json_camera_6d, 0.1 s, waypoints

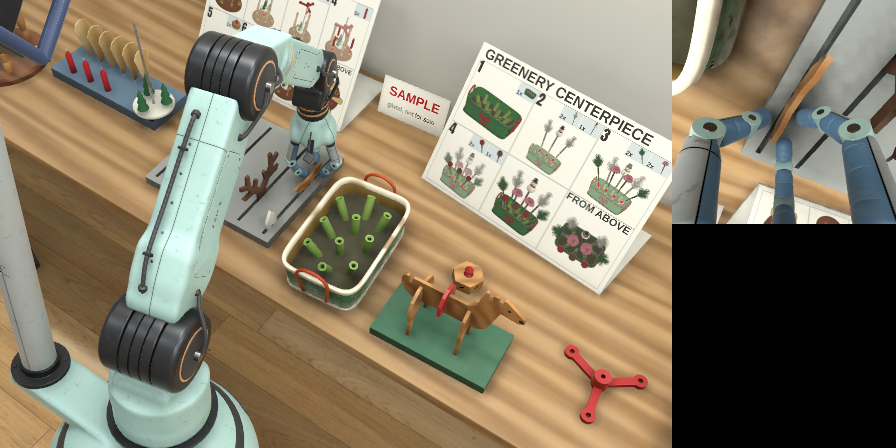R -44 -114 1537, 0 64 77, -83 -43 35, 30, tips 0 -23 147, 19 12 147, -20 12 147. Base. Camera 1161, 0 -63 -78
{"arm": {"position": [-0.044, -0.114, 1.537], "rotation": [-0.554, 0.641, -0.531, -0.833, -0.429, 0.350], "gripper": 0.030, "thumb": [0.000, -0.023, 0.147], "index": [0.019, 0.012, 0.147], "middle": [-0.020, 0.012, 0.147]}, "base": [0.000, 0.000, 0.000]}

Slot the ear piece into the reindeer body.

{"arm": {"position": [-0.044, -0.114, 1.536], "rotation": [-0.554, 0.642, -0.530, -0.833, -0.429, 0.350], "gripper": 0.020, "thumb": [0.000, -0.018, 0.147], "index": [0.015, 0.009, 0.147], "middle": [-0.015, 0.009, 0.147]}, "base": [0.000, 0.000, 0.000]}
